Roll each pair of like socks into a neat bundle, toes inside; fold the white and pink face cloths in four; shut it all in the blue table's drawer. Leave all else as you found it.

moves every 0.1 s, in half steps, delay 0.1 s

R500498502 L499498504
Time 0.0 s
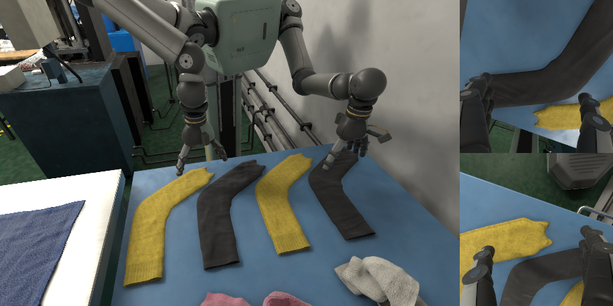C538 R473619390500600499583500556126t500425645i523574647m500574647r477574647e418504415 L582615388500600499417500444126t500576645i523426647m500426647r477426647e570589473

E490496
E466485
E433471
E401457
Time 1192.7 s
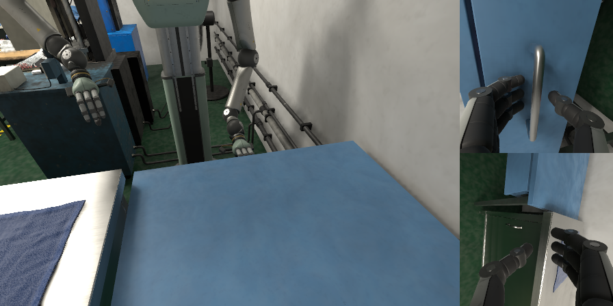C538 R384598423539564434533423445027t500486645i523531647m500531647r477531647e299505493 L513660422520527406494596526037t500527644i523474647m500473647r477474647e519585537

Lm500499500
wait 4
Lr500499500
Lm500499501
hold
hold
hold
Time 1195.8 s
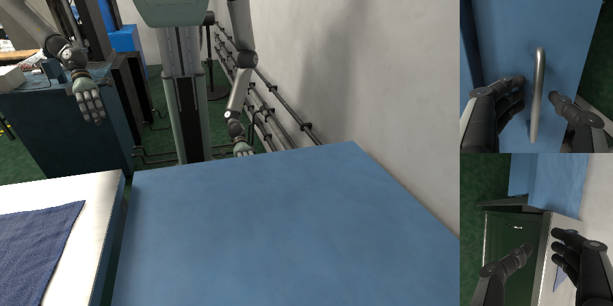C538 R384598423539564434533423445027t500486645i523531647m500531647r477531647e299505493 L514660417519527406495596526035t500527645i523475646m500475646r477475646e518585533

Rt500484500i500569485m500498500r500569485 L499496502t500507500i500485502m500486501r500489501
Rt500482500i500562481m500502500r500562482 L497494518t500510501i500480502m500481501r500483501
Rt500484500i500531483m500508500r500527487 L496490530t500512500i500477500m500479500r500482500
Rt500486500i500511491m500511500r500510492 L494490540t500513500i500480498m500487499r500489499
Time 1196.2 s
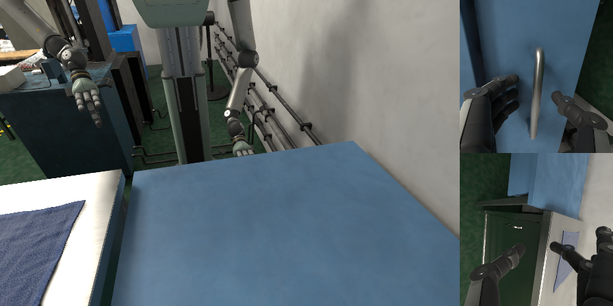C538 R384598422539565434533424444044t500469645i523598633m500531647r477598634e299505493 L513659420520528406494596527060t500536645i523458648m500458647r477460647e519585537

Rt500486500i500505496m500512500r500504496 L492490544t500513500i500492498r500492499
Rt500487500m500512500r500504497 L494490540t500513500i500497499m500496500r500493500
Rt500487500i500503497m500512500r500503498 L494490538t500513500i500497500m500494500r500491500e512496524
Rt500487500i500502498m500512500r500504496 L494490538t500513500i500493500m500491500r500489500
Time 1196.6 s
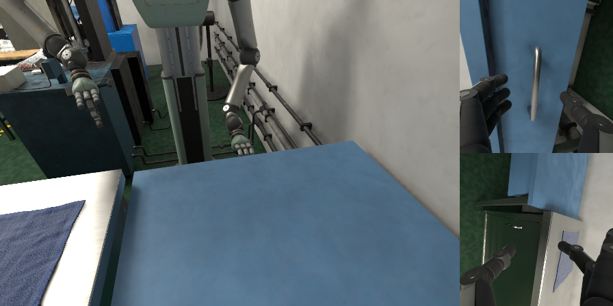C538 R384598423539564434533424444072t500455645i523602630m500545647r477599632e299505493 L511657429520528406494596527082t500550645i523449646m500450647r477451647e522584544

Rt500487500m500512500r500503497 L496488536t500510500m500492500
Rt500489500i500502498m500510500r500504496 L496488538502500501500
Rr500504496 L498486539i500498500
Ri500503497 L498486537502500501500
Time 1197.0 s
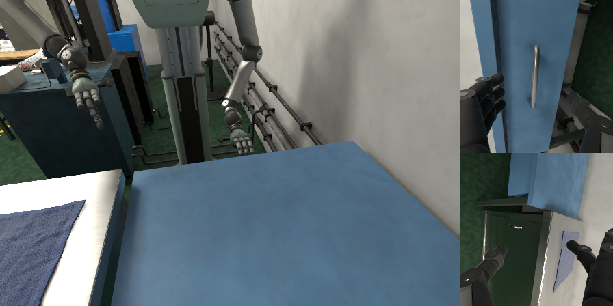C538 R384598423539564434533424445097t500443645i523601631m500557647r477599632e299505493 L510654437520529406494596528098t500558645i523443646m500443647r477443647e525582551

L498486537504500501500r500499500
L498486537504500501500
L498486537504500501500
Rr500504496 L500484537504500501500
